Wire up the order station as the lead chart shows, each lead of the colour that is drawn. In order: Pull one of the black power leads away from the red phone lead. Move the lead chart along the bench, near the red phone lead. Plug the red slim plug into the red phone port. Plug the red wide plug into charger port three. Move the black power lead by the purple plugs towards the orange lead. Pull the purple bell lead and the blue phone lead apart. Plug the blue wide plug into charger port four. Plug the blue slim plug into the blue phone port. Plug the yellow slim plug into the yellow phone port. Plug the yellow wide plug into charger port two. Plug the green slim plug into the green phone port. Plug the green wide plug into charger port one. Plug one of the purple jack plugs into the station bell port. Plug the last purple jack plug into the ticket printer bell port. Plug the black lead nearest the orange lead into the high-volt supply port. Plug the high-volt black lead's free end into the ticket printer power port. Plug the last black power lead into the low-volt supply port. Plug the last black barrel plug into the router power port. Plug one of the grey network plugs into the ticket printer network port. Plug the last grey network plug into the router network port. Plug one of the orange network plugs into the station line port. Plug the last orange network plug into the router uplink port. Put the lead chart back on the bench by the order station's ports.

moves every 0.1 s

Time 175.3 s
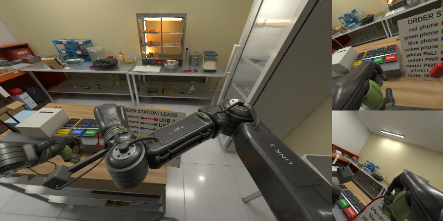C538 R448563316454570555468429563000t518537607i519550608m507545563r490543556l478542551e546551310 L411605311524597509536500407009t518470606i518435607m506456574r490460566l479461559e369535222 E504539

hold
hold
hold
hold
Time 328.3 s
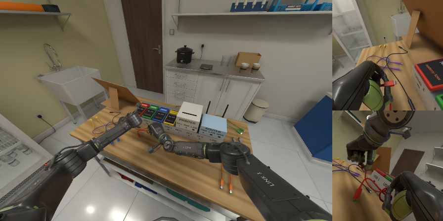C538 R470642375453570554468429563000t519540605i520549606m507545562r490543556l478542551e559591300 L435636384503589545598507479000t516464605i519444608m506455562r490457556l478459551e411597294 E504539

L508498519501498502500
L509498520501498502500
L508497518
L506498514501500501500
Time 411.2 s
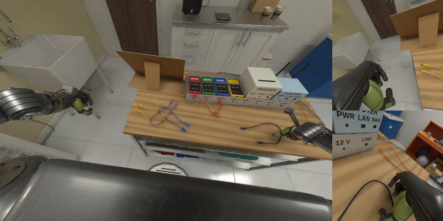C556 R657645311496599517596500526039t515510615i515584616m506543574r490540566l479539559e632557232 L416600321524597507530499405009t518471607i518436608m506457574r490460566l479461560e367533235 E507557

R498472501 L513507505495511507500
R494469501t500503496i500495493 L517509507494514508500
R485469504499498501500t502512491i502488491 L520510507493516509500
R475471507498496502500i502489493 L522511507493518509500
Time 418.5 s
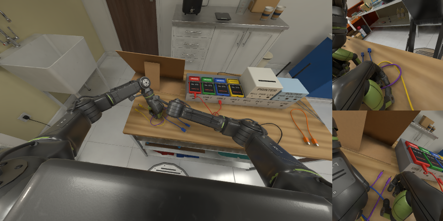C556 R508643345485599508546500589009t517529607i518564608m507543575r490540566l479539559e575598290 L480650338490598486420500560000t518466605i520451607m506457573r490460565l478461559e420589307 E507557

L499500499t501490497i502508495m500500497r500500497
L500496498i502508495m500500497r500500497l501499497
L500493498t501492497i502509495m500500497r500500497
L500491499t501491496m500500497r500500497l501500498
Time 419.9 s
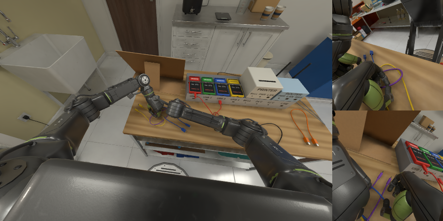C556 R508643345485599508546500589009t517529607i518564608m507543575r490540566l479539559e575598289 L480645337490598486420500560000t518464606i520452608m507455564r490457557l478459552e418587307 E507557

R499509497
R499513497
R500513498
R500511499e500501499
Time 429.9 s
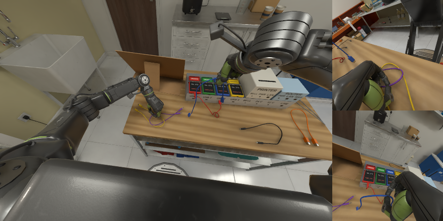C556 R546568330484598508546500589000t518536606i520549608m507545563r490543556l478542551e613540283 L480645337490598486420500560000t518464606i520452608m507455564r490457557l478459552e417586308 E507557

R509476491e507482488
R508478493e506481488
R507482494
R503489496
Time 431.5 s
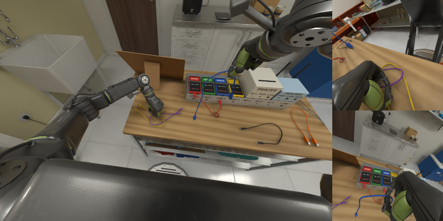C556 R550559327484598508546500589000t518536606i520549608m507545563r490543556l478542551e616532278 L480645337490598486420500560000t518464606i520452608m507455564r490457557l478459552e417586308 E507557

hold
hold
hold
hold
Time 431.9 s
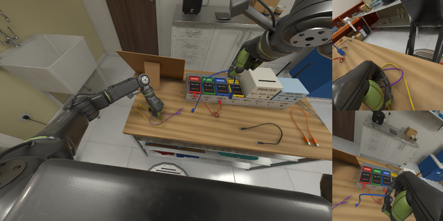C556 R550559327484598508546500589000t518536606i520549608m507545563r490543556l478542551e616532278 L480645337490598486420500560000t518464606i520452608m507455564r490457557l478459552e417586308 E507557

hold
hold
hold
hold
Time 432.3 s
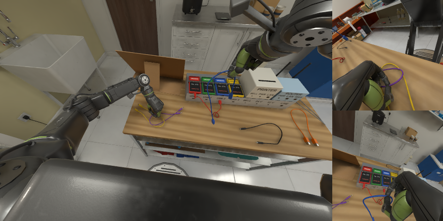C556 R550559327484598508546500589000t518536606i520549608m507545563r490543556l478542551e616532278 L480645337490598486420500560000t518464606i520452608m507455564r490457557l478459552e417586308 E507557

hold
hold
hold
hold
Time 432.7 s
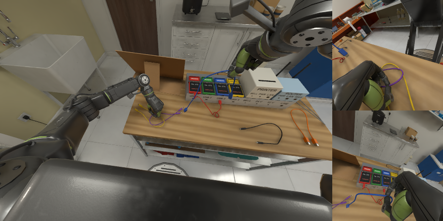C556 R550559327484598508546500589000t518536606i520549608m507545563r490543556l478542551e616532278 L480645337490598486420500560000t518464606i520452608m507455564r490457557l478459552e417586308 E507557

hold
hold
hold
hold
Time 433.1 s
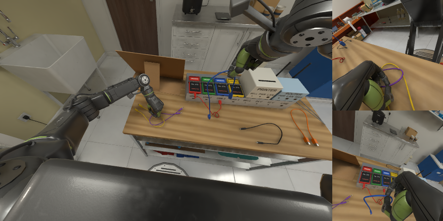C556 R550559327484598508546500589000t518536606i520549608m507545563r490543556l478542551e616532278 L480645337490598486420500560000t518464606i520452608m507455564r490457557l478459552e417586308 E507557

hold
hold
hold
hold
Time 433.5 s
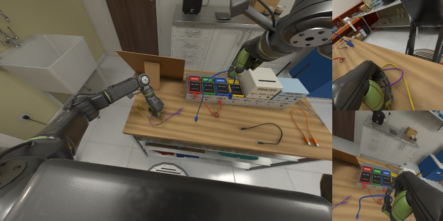C556 R550559327484598508546500589000t518536606i520549608m507545563r490543556l478542551e616532278 L480645337490598486420500560000t518464606i520452608m507455564r490457557l478459552e417586308 E507557

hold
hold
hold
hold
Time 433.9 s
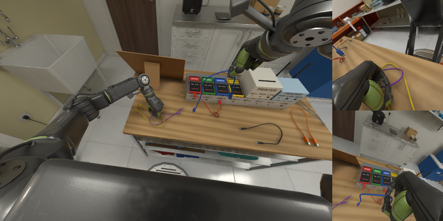C556 R550559327484598508546500589000t518536606i520549608m507545563r490543556l478542551e616532278 L480645337490598486420500560000t518464606i520452608m507455564r490457557l478459552e417586308 E507557

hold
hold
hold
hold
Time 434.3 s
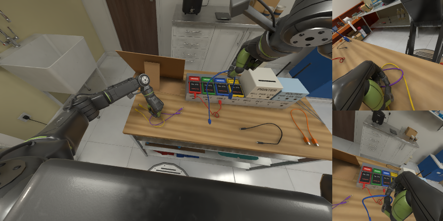C556 R550559327484598508546500589000t518536606i520549608m507545563r490543556l478542551e616532278 L480645337490598486420500560000t518464606i520452608m507455564r490457557l478459552e417586308 E507557

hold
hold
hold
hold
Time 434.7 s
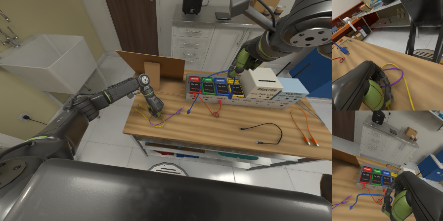C556 R550559327484598508546500589000t518536606i520549608m507545563r490543556l478542551e616532278 L480645337490598486420500560000t518464606i520452608m507455564r490457557l478459552e417586308 E507557

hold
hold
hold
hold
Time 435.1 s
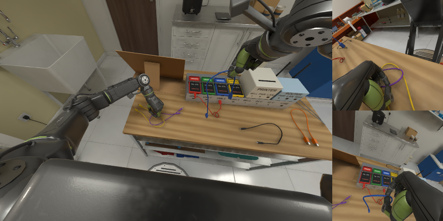C556 R550559327484598508546500589000t518536606i520549608m507545563r490543556l478542551e616532278 L480645337490598486420500560000t518464606i520452608m507455564r490457557l478459552e417586308 E507557

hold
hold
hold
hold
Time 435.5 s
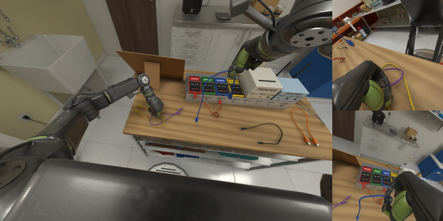C556 R550559327484598508546500589000t518536606i520549608m507545563r490543556l478542551e616532278 L480645337490598486420500560000t518464606i520452608m507455564r490457557l478459552e417586308 E507557

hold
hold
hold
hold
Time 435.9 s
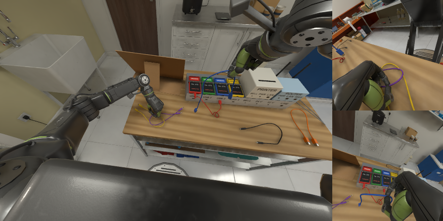C556 R550559327484598508546500589000t518536606i520549608m507545563r490543556l478542551e616532278 L480645337490598486420500560000t518464606i520452608m507455564r490457557l478459552e417586308 E507557

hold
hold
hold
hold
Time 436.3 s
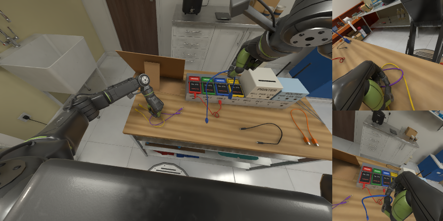C556 R550559327484598508546500589000t518536606i520549608m507545563r490543556l478542551e616532278 L480645337490598486420500560000t518464606i520452608m507455564r490457557l478459552e417586308 E507557

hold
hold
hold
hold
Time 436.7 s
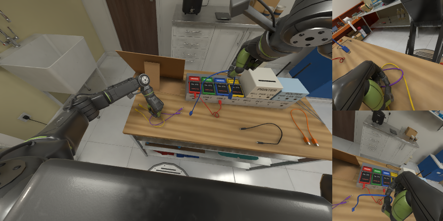C556 R550559327484598508546500589000t518536606i520549608m507545563r490543556l478542551e616532278 L480645337490598486420500560000t518464606i520452608m507455564r490457557l478459552e417586308 E507557

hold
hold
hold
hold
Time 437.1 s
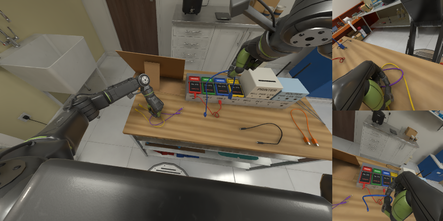C556 R550559327484598508546500589000t518536606i520549608m507545563r490543556l478542551e616532278 L480645337490598486420500560000t518464606i520452608m507455564r490457557l478459552e417586308 E507557

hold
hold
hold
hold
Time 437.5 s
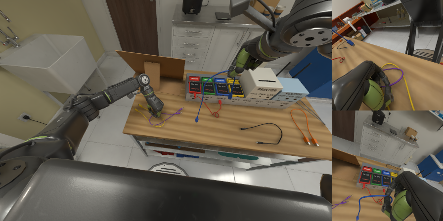C556 R550559327484598508546500589000t518536606i520549608m507545563r490543556l478542551e616532278 L480645337490598486420500560000t518464606i520452608m507455564r490457557l478459552e417586308 E507557

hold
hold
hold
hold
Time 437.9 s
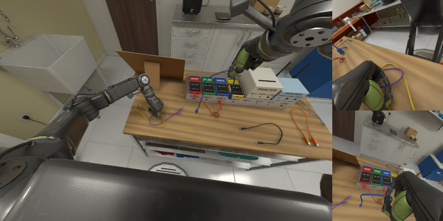C556 R550559327484598508546500589000t518536606i520549608m507545563r490543556l478542551e616532278 L480645337490598486420500560000t518464606i520452608m507455564r490457557l478459552e417586308 E507557

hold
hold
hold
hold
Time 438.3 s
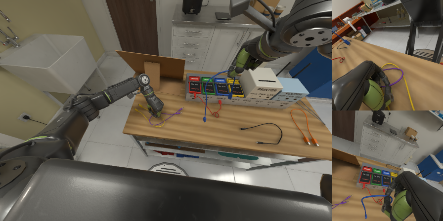C556 R550559327484598508546500589000t518536606i520549608m507545563r490543556l478542551e616532278 L480645337490598486420500560000t518464606i520452608m507455564r490457557l478459552e417586308 E507557

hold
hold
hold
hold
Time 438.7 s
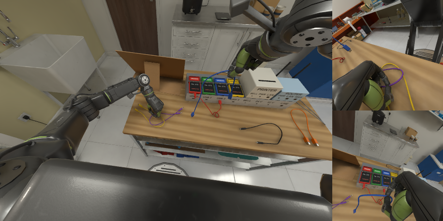C556 R550559327484598508546500589000t518536606i520549608m507545563r490543556l478542551e616532278 L480645337490598486420500560000t518464606i520452608m507455564r490457557l478459552e417586308 E507557

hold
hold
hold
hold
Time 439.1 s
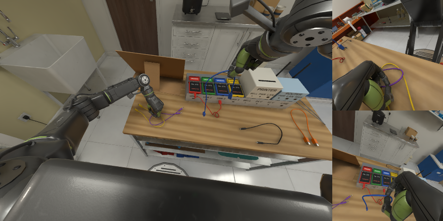C556 R550559327484598508546500589000t518536606i520549608m507545563r490543556l478542551e616532278 L480645337490598486420500560000t518464606i520452608m507455564r490457557l478459552e417586308 E507557

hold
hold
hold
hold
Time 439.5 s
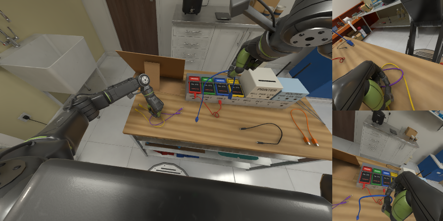C556 R550559327484598508546500589000t518536606i520549608m507545563r490543556l478542551e616532278 L480645337490598486420500560000t518464606i520452608m507455564r490457557l478459552e417586308 E507557

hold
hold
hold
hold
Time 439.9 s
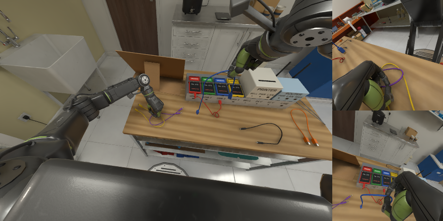C556 R550559327484598508546500589000t518536606i520549608m507545563r490543556l478542551e616532278 L480645337490598486420500560000t518464606i520452608m507455564r490457557l478459552e417586308 E507557

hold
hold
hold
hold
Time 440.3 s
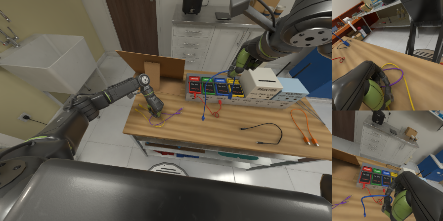C556 R550559327484598508546500589000t518536606i520549608m507545563r490543556l478542551e616532278 L480645337490598486420500560000t518464606i520452608m507455564r490457557l478459552e417586308 E507557

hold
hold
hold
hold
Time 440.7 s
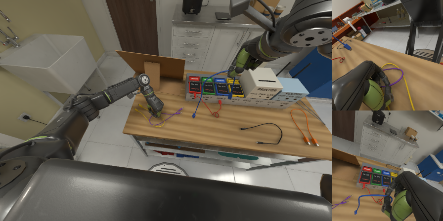C556 R550559327484598508546500589000t518536606i520549608m507545563r490543556l478542551e616532278 L480645337490598486420500560000t518464606i520452608m507455564r490457557l478459552e417586308 E507557

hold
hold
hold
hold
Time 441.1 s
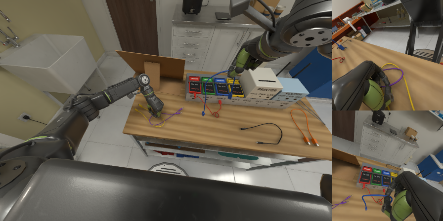C556 R550559327484598508546500589000t518536606i520549608m507545563r490543556l478542551e616532278 L480645337490598486420500560000t518464606i520452608m507455564r490457557l478459552e417586308 E507557

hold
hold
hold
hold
